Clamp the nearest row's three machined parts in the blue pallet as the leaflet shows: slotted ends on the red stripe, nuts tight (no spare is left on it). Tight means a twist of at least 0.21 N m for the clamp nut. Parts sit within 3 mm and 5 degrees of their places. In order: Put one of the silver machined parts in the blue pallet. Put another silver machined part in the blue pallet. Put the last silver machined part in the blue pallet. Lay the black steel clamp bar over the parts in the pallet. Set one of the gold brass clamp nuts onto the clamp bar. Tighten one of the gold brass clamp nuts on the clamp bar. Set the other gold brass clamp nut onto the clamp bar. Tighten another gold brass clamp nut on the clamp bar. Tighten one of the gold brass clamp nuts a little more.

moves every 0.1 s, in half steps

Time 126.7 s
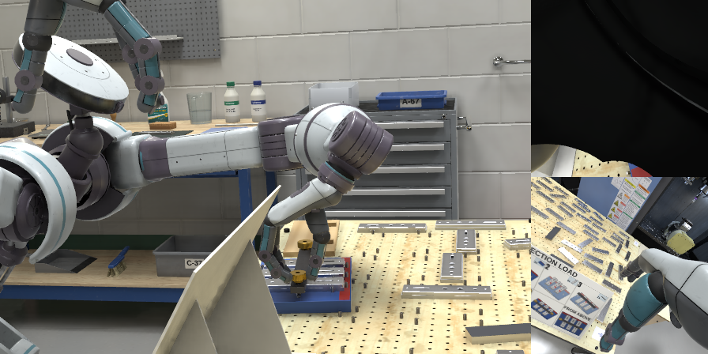C511 R451518476500600500597500477119t521486652i530630654m506630655e362529543 L509611611499600500600501497024t519467653i533422654m509424654e510570711

L502500506501460498500e515496546
L502500506499432498500t501503500i500496500m500498500
L501500504500408500500t501506500i500493501m500491500e526484605
L501500504498398501500m500490500
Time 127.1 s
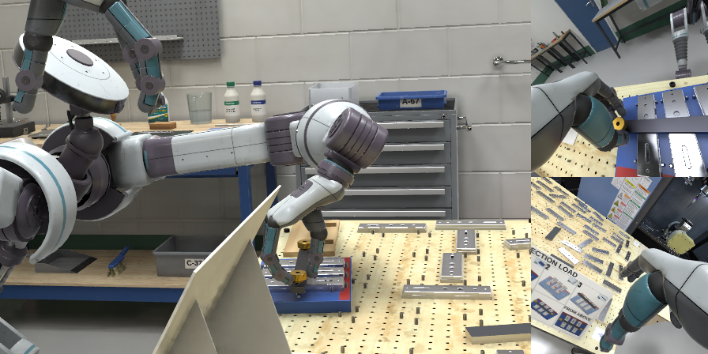C511 R452518476500600500597500477119t521486652i530630654m506630655e362529543 L509611611500600501591499542031t521469653i534418654m509419655e514569725

L501498504498396501500t501502499m500491499e513458615
L499498502496402501500t500499500m500498500
L498496501496408501500t500498500m500501500e492426579
L496500499496416501500
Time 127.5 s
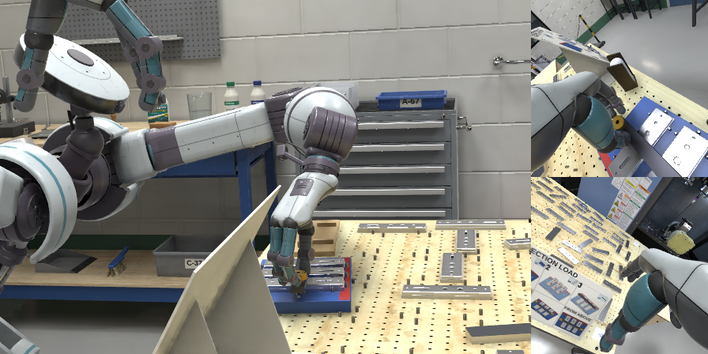C511 R452518476500600500597500477119t521486652i530630654m506630655e362529543 L509611611500600502540499591038t521471653i534414655m509412654e515557745

L498498499496426499500m500502500e472400541
L498500501498432499500
L500498500498432499500
L499498498498434499500e446386487
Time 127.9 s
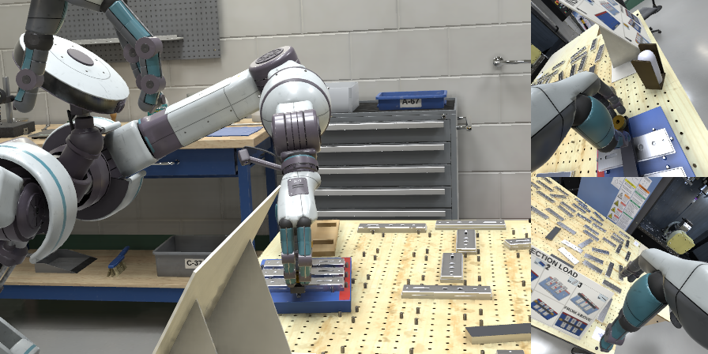C511 R452518476500600500597500477119t521486652i530630654m506630655e362529543 L509611611499600501489499599036t521470653i534414655m509414654e508535749

L498498499498436499500
L498498501499436498500e466442475
L500498500499432498500e495494476
L504500499499426498500e513526471
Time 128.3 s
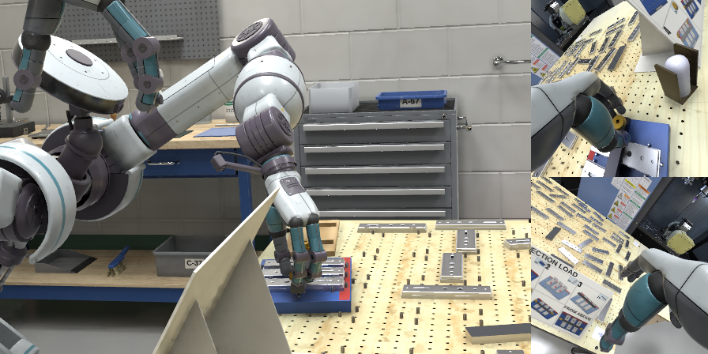C511 R451518476500600500597500477119t521486652i530630654m506630655e362529543 L508611611499600501444499583036t521470653i534414655m509414654e501523744

L503500497499420498500e521546456
L501500496499410498500e515544435
L501498496501402498500e494514414
L501498496501400498500e491520403
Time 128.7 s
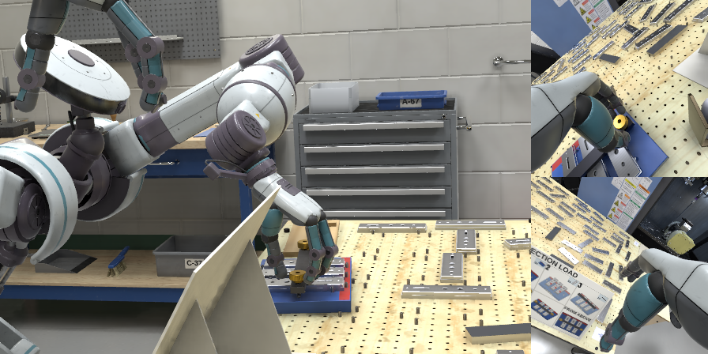C511 R452518476500600500597500477119t521486652i530630654m506630655e362529543 L509611611498600499405498532036t521470653i534414655m509414654e504530732

L501496496501400496500e498548401
L501500498503398497500e498562399
L503502497503408497500e492554409
L501502498503446497500
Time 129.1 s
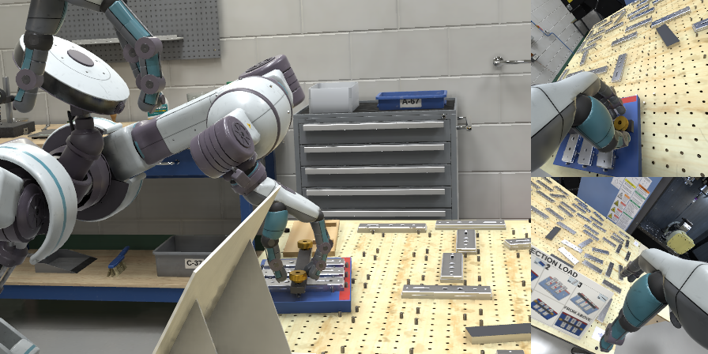C511 R452518476500600500597500477119t521486652i530630654m506630655e362529543 L509611610498600499408498462036t521470653i534414655m509414654e504542713

hold
hold
hold
hold
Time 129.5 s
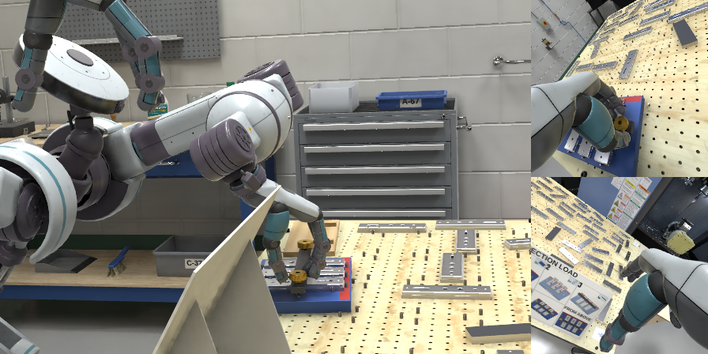C511 R451517476500600500597500477119t521486652i530630654m506630655e362529543 L509611610500600500411499455036t521470653i534414655m509414654e503542710

hold
L501500498
hold
hold
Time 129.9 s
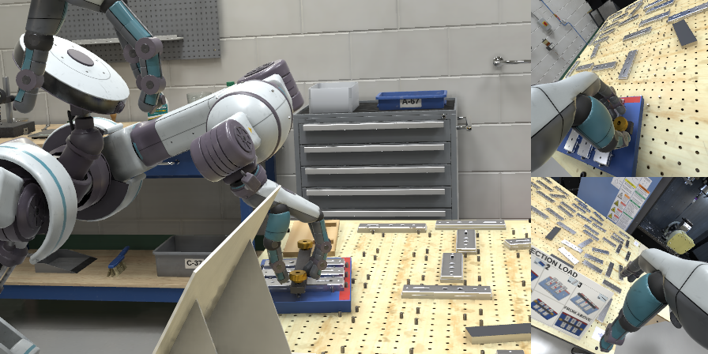C511 R452518476500600500597500477119t521486652i530630654m506630655e362529543 L509611610500600500411500455036t521470653i534414655m509414654e503542710

hold
L502500499
Lt500499500i500501500
L500502500t500496500i500505500m500504500
L499504502500502500500t500492500i500508500m500507500
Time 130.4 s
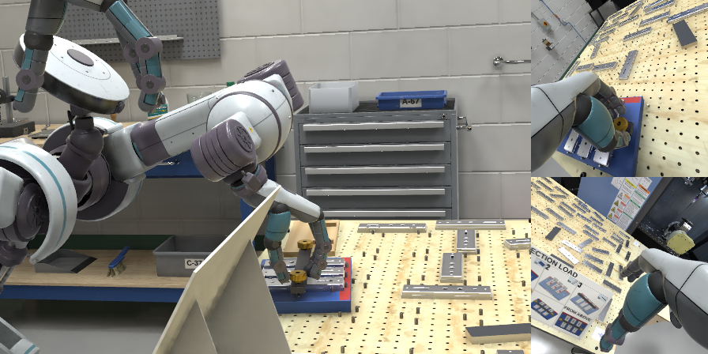C511 R452518476500600500597500477119t521486652i530630654m506630655e362529543 L510611610500600500411500455034t521469653i534415655m509415654e503543710

L499504502500504500500t500490500i500506500m500510500
L500502500500506500500t500496500i500506500m500505500
L500500500500518500500t500502500i500505500m500501500
L500500500500534500500t500493498i500504499m499502499
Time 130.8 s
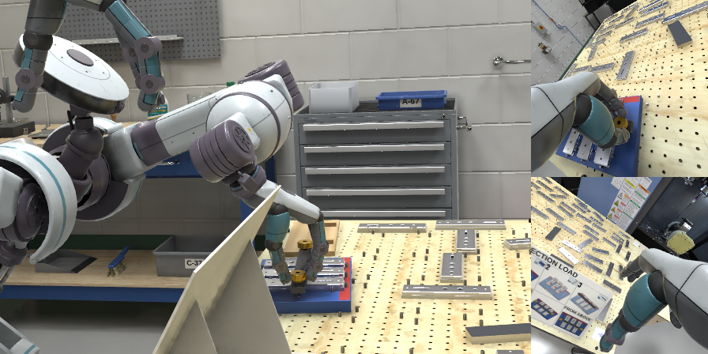C511 R451518476500600500597500477119t521486652i530630654m506630655e362529543 L509611610500600500408500461023t521465654i534422655m509421655e504543712

L500502500500562500500t501483495i499507497m499507497
L498502501501594502500t502476493i498510496m499510496e531508591
L499500502499610502500
L499500504498612501500t503478493i498511497m500510496e536534617
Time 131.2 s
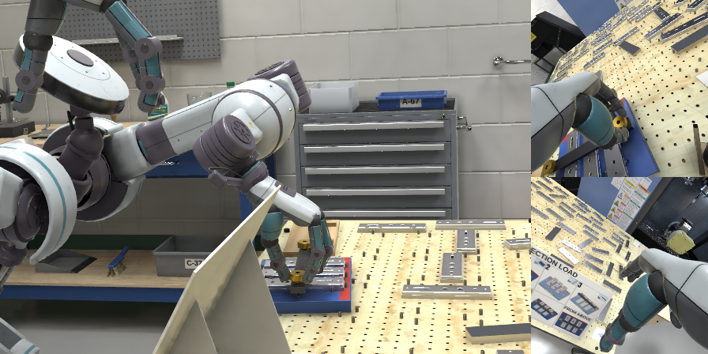C511 R451518476500600500597500477119t521486652i530630654m506630655e362529543 L509611610499600502403499523020t521462653i534423654m509422654e509545728

L499500504496606501500e529538608
L499500504497600503500t502478493e520532590
L501502502499592502500t501479493i498512496e504496572
L501500502499582502500e500492550
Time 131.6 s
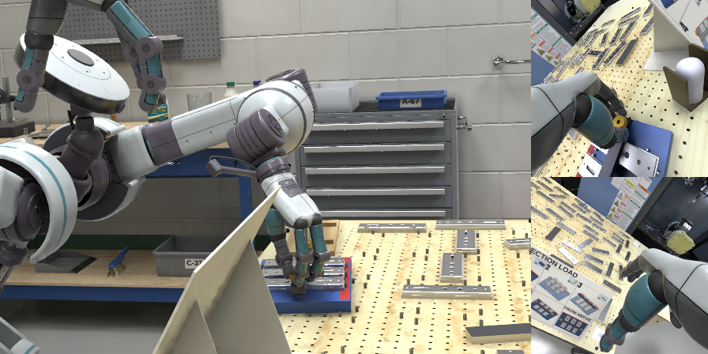C511 R452518476500600500597500477119t521486652i530630654m506630655e362529543 L509611611501600502444499583020t522462653i534422655m509422654e513548746

L501500502497574503500e509526539
L501500502497572505500
L501500504499570504500
L501500502501570502500
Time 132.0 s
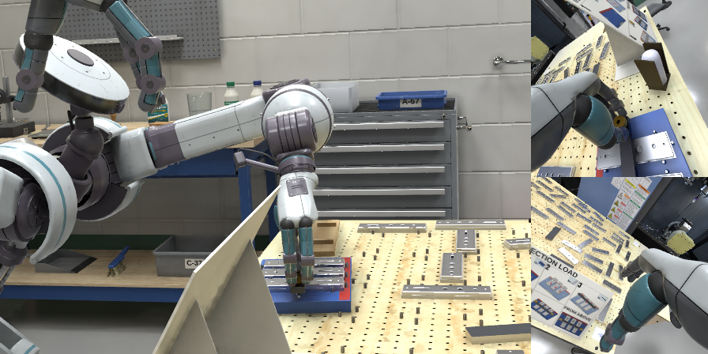C511 R452518476500600500597500477119t521486652i530630654m506630655e362529543 L509611611500600500496500600020t521462653i534422655m509421654e515557751

L501500502501570502500
L501500502501574502500e509568460
L501500502501580502500
L501500502502584501500e498544428
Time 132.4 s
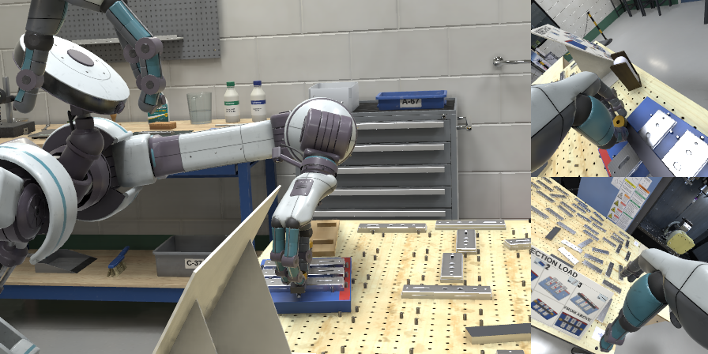C511 R452518476500600500597500477119t521486652i530630654m506630655e362529543 L509611611500600499549501587020t521461653i534422655m509421654e517573743

L501500502502594501500
L501500502502604499500t503480494m499512495e483520384
L500500500502606499500
L500500500503602497500e467482380
